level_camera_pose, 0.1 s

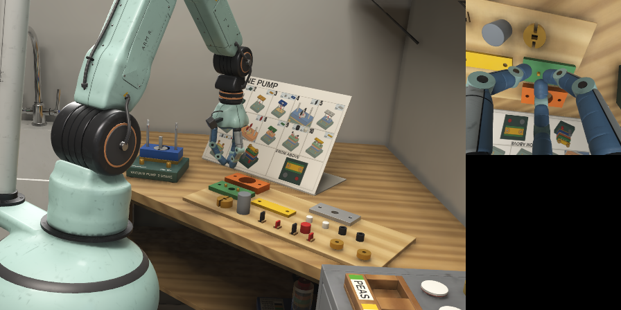R 16 436 1315, 1 100 1, -52 0 86, 11, tips 0 -25 147, 7 4 147, -8 1 146. Base. Camera 558, 2 31 95, 100 -7 0
R504609579501600501448500586011t500500500i500500500m500500500 B500500500

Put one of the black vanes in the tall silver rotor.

R513613567501600500438500578011i499500500m501500500
